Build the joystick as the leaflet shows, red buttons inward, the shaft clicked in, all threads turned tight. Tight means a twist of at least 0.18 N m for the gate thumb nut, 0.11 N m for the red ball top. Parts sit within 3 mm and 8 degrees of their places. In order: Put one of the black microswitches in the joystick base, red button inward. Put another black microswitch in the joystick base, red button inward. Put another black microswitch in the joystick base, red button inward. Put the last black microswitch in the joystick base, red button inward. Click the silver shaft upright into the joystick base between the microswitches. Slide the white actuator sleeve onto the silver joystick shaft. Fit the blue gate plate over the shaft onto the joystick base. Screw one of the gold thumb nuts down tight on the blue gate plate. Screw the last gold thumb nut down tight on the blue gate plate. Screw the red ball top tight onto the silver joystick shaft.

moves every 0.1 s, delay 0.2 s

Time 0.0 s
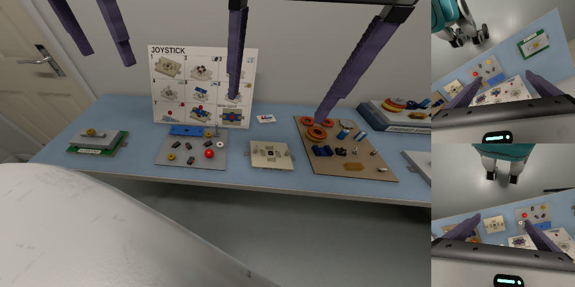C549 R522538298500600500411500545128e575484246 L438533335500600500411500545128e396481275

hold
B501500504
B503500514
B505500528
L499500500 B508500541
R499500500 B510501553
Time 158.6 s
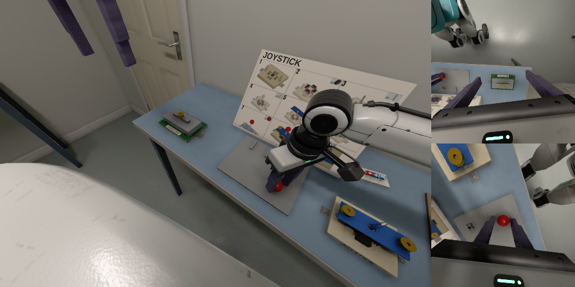C549 R545608295500600500406500465046e605540250 L438533336500600500411500545128e396481275

R501500500500500500497
hold
R500500500
hold
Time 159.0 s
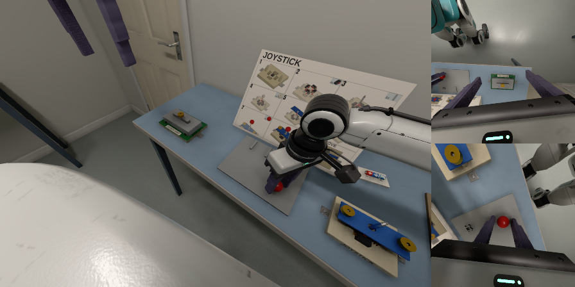C549 R545609295500600500406500465046e605540250 L438533336500600500411500545128e396481275

hold
R500500500500500500497
hold
R500500500500500500497
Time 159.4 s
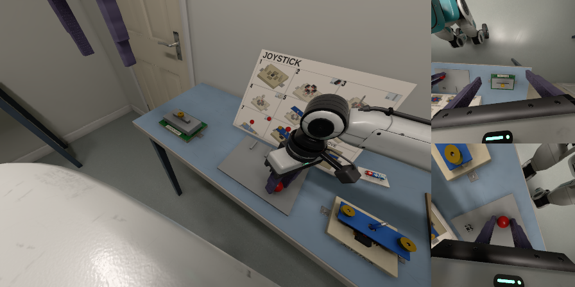C549 R545609295500600500406500465040e605540250 L438533336500600500411500545128e396481275

hold
R500500500500500500497
hold
R500500500500500500497
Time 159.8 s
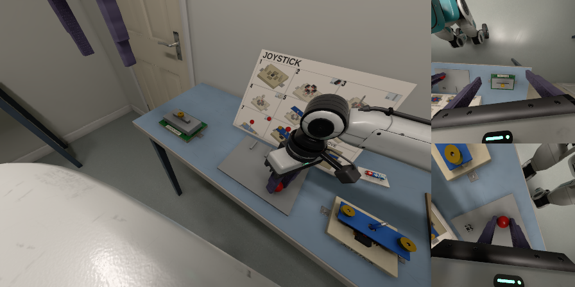C549 R545609295500600500406500465034e605540250 L438533336500600500411500545128e396481275

hold
R500500500500500500497
R500500500500500500497
hold
R500500500500500500497
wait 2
R500492500
R500483500
R500469500e500482499
R501458500500498500500e500474499
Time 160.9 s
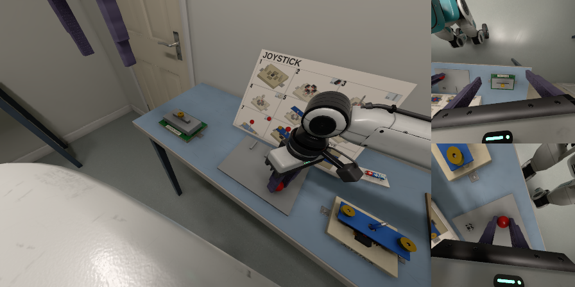C549 R545605295500600500406500465034e605538250 L438533336500600500411500545128e396481275

R507454496500488500500
R514458491500476500500
R520472487500464500500
R524487486499457500500
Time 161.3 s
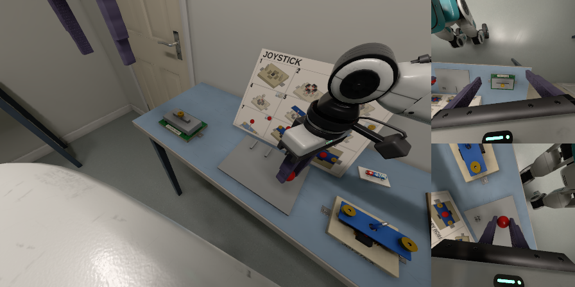C549 R548586293500600500415500448034e607528247 L438532336500600500411500545128e397481275

R525497485499454500500
R525500484500454500500
R525500484500454500500e517503476
R525500484500453500500
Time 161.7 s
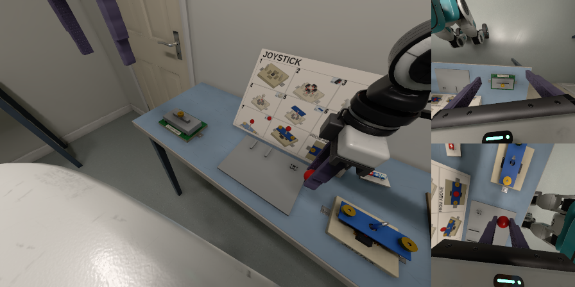C549 R559583287500600500465500406034e614530238 L438532336500600500411500545128e397481275

R525500485500453500500
R525501485500454499500
R525500484500454499500
R526500484499453500500
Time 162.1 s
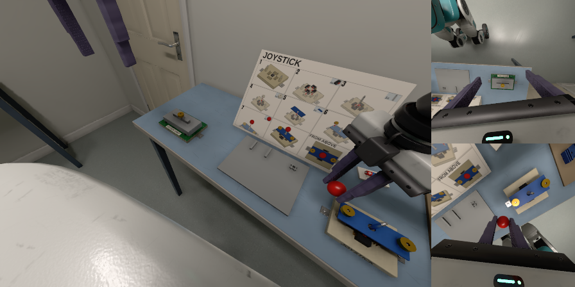C549 R570583280500600501534501406034e621533227 L438533336500600500411500545128e396481275

R526500485499453500500e509503475
R525500485500453500500e509500472
R525500484500454500500
R524501484500455500500
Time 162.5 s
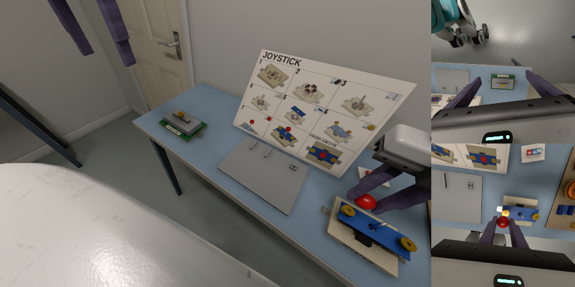C549 R581583273500600500587500451034e625534215 L438533336500600500411500545128e396481275

R522505487500460499500
R518508490500467499500
R511509493500479500500
R505509496499489500500
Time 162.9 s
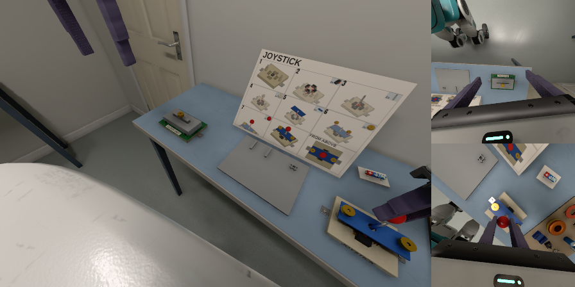C549 R591585267500600500600500508034e628537205 L438533336500600500411500545128e396481275

hold
hold
R500500500
hold
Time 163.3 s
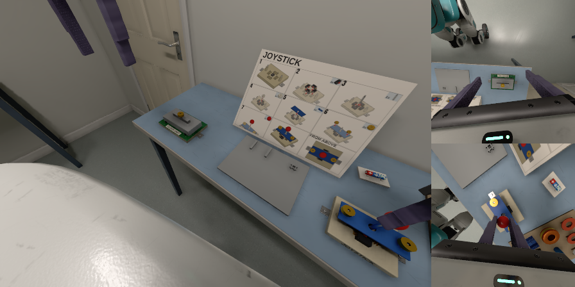C549 R592587266500600499598500518034e628538203 L438533336500600500411500545128e397481275

hold
R500501500500495500496
R500501500501490500509
R500502500501489500500
R500504500500491500500
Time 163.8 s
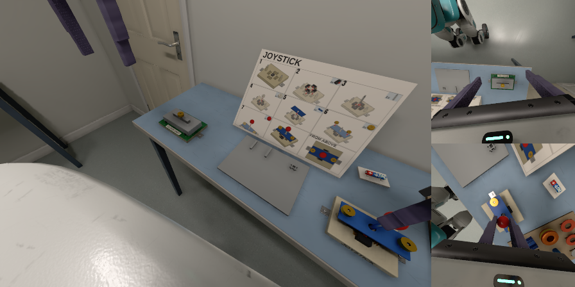C549 R592588266500600500597500525034e628538203 L438533336500600500411500545128e396481275

R500506500500495500500
R500506500500500500500
R500503500500509500500
R500501500500519500500
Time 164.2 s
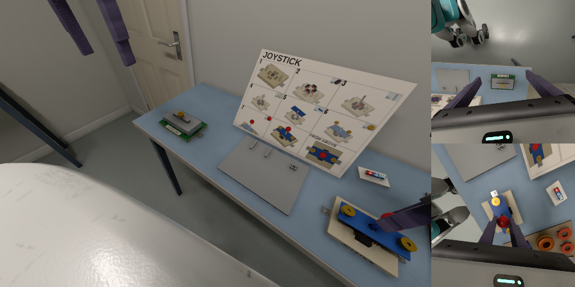C549 R592590266500600500595500533034e628539202 L438533336500600500411500545128e396481275

R500501500500535500500e500496500
R500501500500548501500
R500500500500554501500
R500500500500555500500
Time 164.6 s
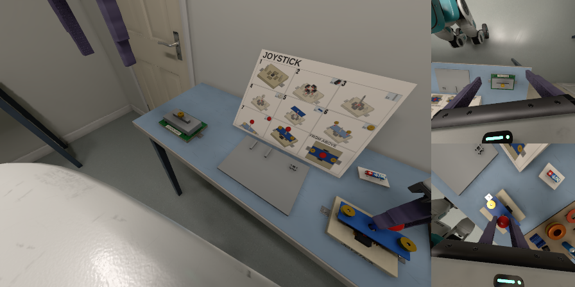C549 R592590266500600500599500484034e628538202 L438533336500600500411500545128e396481275

R500500500500555500500
R500500500500555500500
R500500500500556500500e500495501
R500500500499555500500
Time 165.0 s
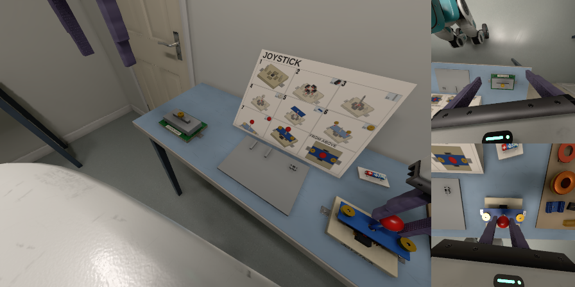C549 R592590266500600500555501416034e628539202 L438533336500600500411500545128e396481275

R500500500500555500500
R500500500500555500500
R500500500500555500500
R500500500500556500500
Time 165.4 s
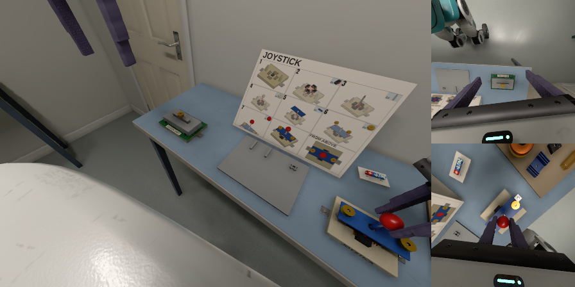C549 R592590266500600500475500403034e628537202 L438533336500600500411500545128e396481275

R500500500500556500500e500497501
R500500500500555500500
R500500500500555500500
R500500500500555500500
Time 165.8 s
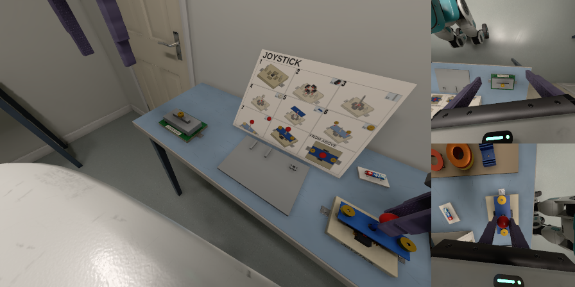C549 R592591266500600500411500454034e628537202 L438533336500600500411500545128e396481275

R500500500500555500500e501498500
R500500500500556500500
R500500500500556500500
R500500500500555500500e500497500 Le500501500
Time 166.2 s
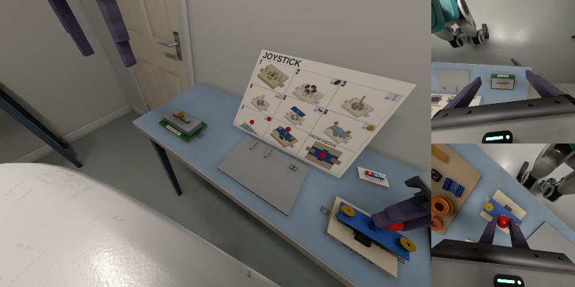C549 R592591266500600500406500535034e628537202 L438533336500600500411500545128e396481275

R500500500500555500500
R500500500500555500500
R500500500500555501500
R500500500500556500500
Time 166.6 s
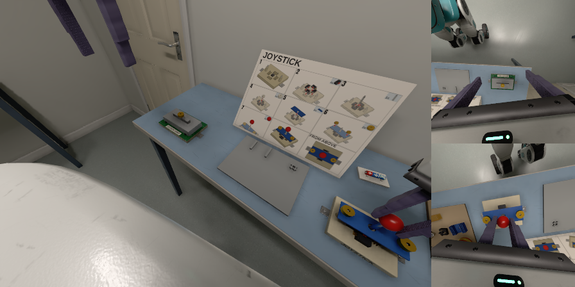C549 R592591266500600500463500593034e628536202 L438533336500600500411500545128e396481275

R500500500500556500500e500496498
R500500500500553500500
R500499500500541500500
R500499500500527500500
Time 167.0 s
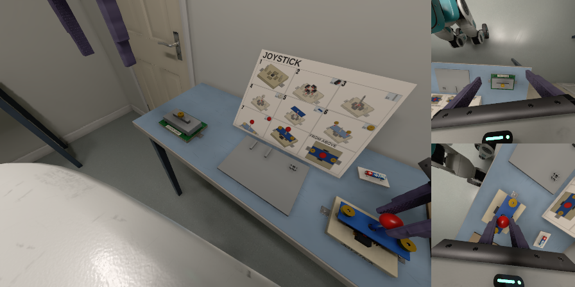C549 R592591266500600500543500590034e628535201 L438533336500600500411500545128e396481275

R500499500500514500500
hold
hold
R500500500500499500510
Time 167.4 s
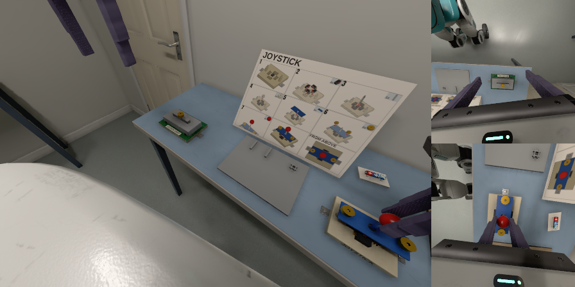C549 R592591266500600500565500576034e628535201 L438533336500600500411500545128e396481275

R500500500500498500507
R500500500500492500500
R500500500500484500500
R500500500500468500500
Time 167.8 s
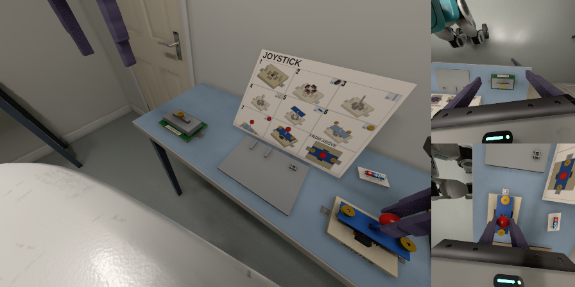C549 R592591266500600500561500580035e628535202 L438533336500600500411500545128e396481275

R500500500500453500500
R500500500500446500500e500498499
R500500500500444500500
R500500500500444500500
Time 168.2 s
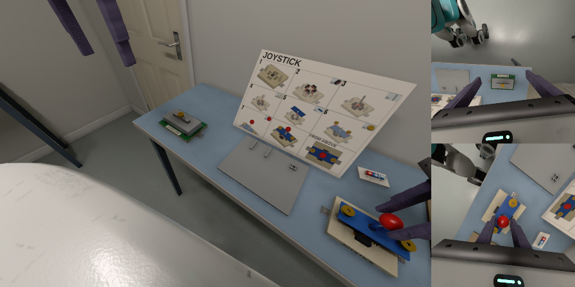C549 R592590266500600500502500600041e628536202 L438533336500600500411500545128e396481275

R500500500500445500500
R500500500500445500500
R500500500500445500500
R500500500500445500500e500500501
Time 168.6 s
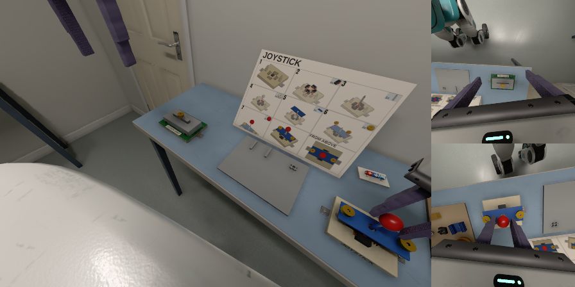C549 R592590266500600500427500569041e628537202 L438533336500600500411500545128e396481275

R500500500500445500500
R500500500500445500500
R500500499500444500500
R500500500500444500500e501499501
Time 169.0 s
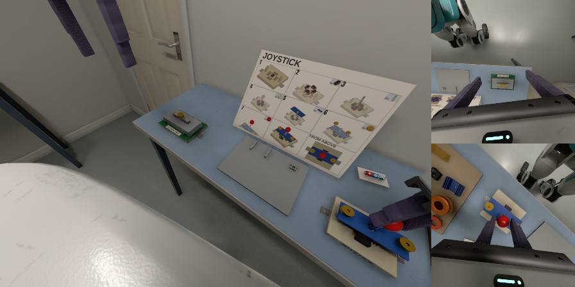C549 R592591266500600500400500492041e628538202 L438533336500600500411500545128e396481275

R500500500500445500500
R500500500500445500500
R500500500500445500500
R500500500500445500500
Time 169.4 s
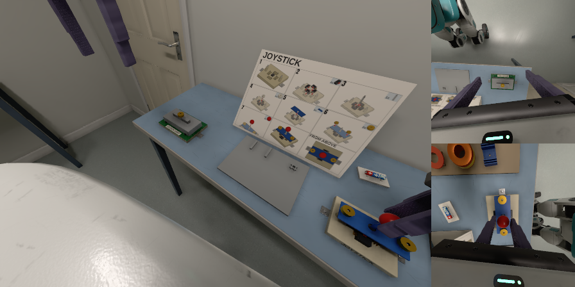C549 R592590266500600500439500421041e628537202 L438533336500600500411500545128e396481275

R500500500501445500500e500498499
R500500500501445500500
R500500500500445500500
R500500500500444500500
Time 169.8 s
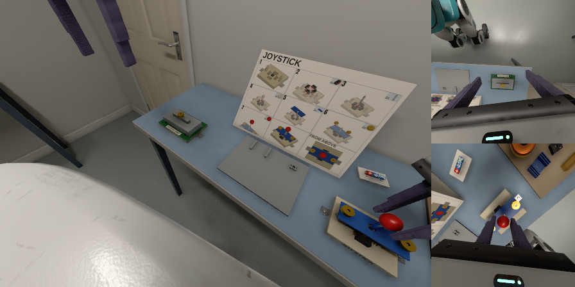C549 R592591266500600500518500402041e628538202 L438533336500600500411500545128e396481275

R500500500500444500500
R501500500500445500500e501499498
R500500500500447500500
R500500500500458500500
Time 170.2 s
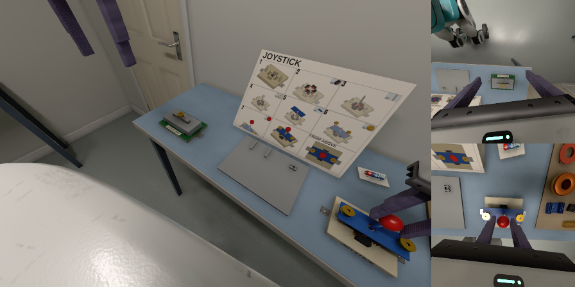C549 R592591266500600500585500448041e628538202 L438533336500600500411500545128e396481275

R500500500500471500500
R500500500500485500500
R500500500500495500500
hold
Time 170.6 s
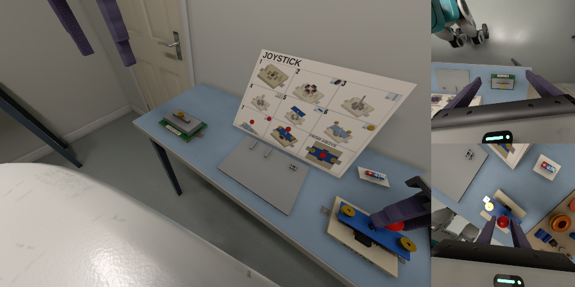C549 R592590266500600500600500491041e628539202 L438533336500600500411500545128e396481275

hold
R500500500500500500497
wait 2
R500500500500501500496
hold
R500500500500500500497
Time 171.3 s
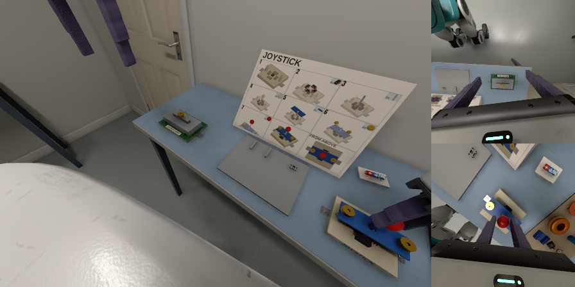C549 R592590266500600500600500492037e628539202 L438533336500600500411500545128e396481275

hold
R500500500500500500497
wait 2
R500500500500507500496
R500500500500521500509
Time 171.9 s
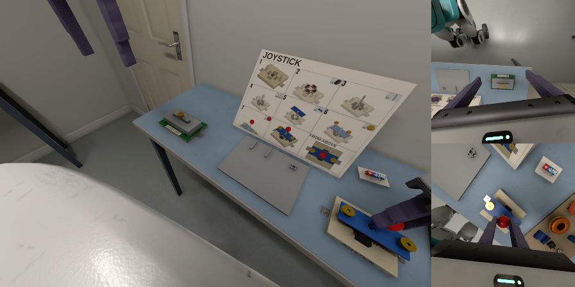C549 R592590266500600500600500492034e628539202 L438533336500600500411500545128e396481275

R500500500500536500500
R500500500500547500500
R500500500500553500500e500496500
R500500500500555500500
